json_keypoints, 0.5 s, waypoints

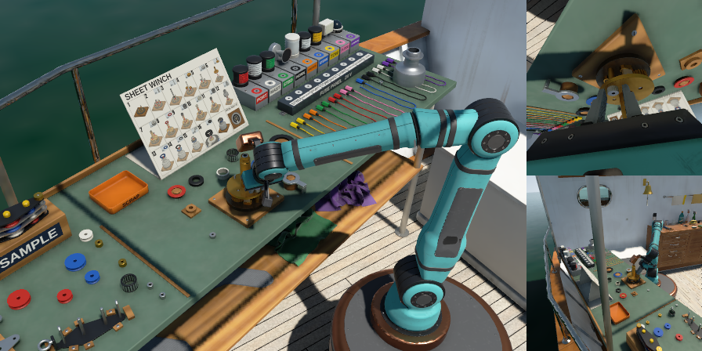R 438 362 91, 51 -14 -85, 24 97 -1, 28. Base. Camera -597 1037 1168, 64 -43 -64, -56 -83 0
{"arm": {"points": [376.7, 378.3, 192.6, 432.1, 338.4, 90.9, 443.6, 385.4, 90.3]}, "base": [0.0, 0.0, 0.000]}

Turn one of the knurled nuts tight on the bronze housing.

{"arm": {"points": [385.1, 323.5, 193.2, 451.7, 338.5, 91.6, 425.0, 378.8, 91.6]}, "base": [0.0, -0.1, 0.000]}
